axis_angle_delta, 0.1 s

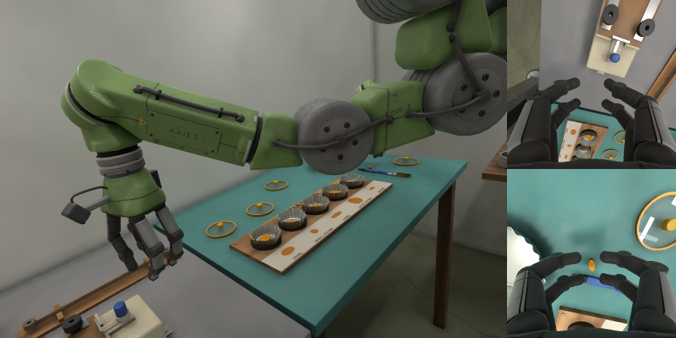R 472 -426 42, 2 -5 -100, -94 -34 0, 23, tips 18 -20 131, 18 19 130, -18 19 131, -18 -19 131. L 341 515 166, 0 0 -100, 96 27 0, 34, tips 19 26 147, 18 -25 147, -18 -25 147, -18 25 146. Base. Camera -82 623 413, 74 -60 -30, -66 -74 -15

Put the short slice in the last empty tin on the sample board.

right position: 0.0 0.0 -0.4; rotation: 0.00 0.04 -1.00 0.8; gripper: 1.7; thumb: 0.0 0.0 -0.1; index: 0.0 -0.4 -0.1; middle: 0.0 -0.3 -0.1; ring: 0.0 0.3 -0.1
left position: 0.0 0.0 0.0; gripper: 3.5; index: 0.0 0.0 0.0; middle: 0.0 0.0 0.0; ring: 0.0 0.1 0.0
base: 0.0 0.0 0.0
